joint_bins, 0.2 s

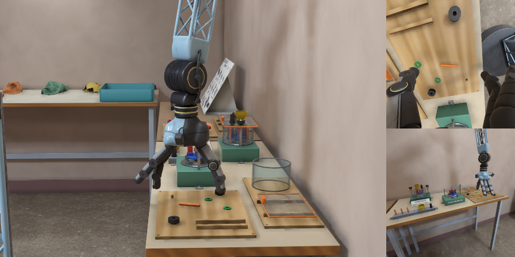R joints 34 79 -11 107 -57 -13 -127, 419 -352 63, 2 -1 -100, -85 53 -2, 148, tips 0 -87 177, 30 124 157, 0 84 179, -30 124 157. Torso joints 909. Camera 5 -1648 484, 31 93 -20, 95 -31 0

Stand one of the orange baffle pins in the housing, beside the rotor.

133 127 131 129 136 128 134 219 128 133 128 128 128 128 128 122 127 128 128 128 128
